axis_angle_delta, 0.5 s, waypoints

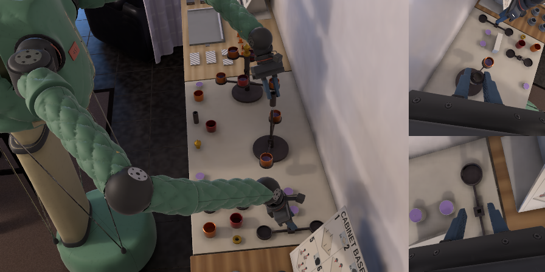R 881 -513 66, 44 0 -90, 0 -100 0, 41. L 874 -118 305, 16 -57 -81, -97 -26 0, 23. Base. Camera 634 -1354 1397, -2 70 -72, 100 -6 -8

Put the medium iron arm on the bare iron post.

right position: 0.0 0.0 -4.5; rotation: 0.16 0.98 0.11 0.3
left position: 0.0 0.0 -5.4; rotation: 0.47 0.88 -0.09 0.4; gripper: 0.1
base: 0.0 0.0 0.0
